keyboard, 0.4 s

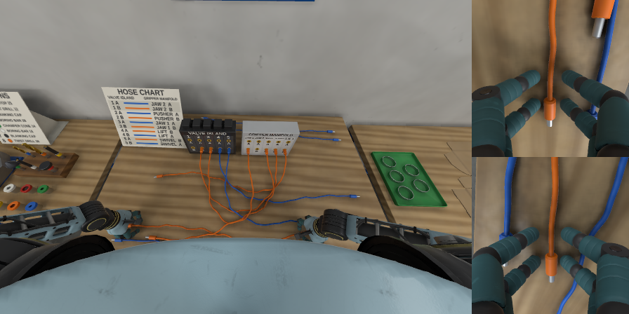R 288 711 63, 1 100 0, -30 0 95, 22, tips 19 -19 131, 19 19 131, -19 19 131, -19 -19 131. L -425 711 87, 0 100 0, -2 0 -100, 22, tips 19 20 131, 19 -19 131, -19 -20 131, -19 20 131. Base. Head 0 60. Camera 1576, 0 86 51, 100 0 0

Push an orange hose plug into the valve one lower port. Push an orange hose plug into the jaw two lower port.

R> x7 thumb 0 5 0 index 0 -4 0 middle 0 -5 0 ring 0 5 0 L> s1 x8 thumb 0 -4 0 index 0 6 0 middle 0 4 0 ring 0 -4 0
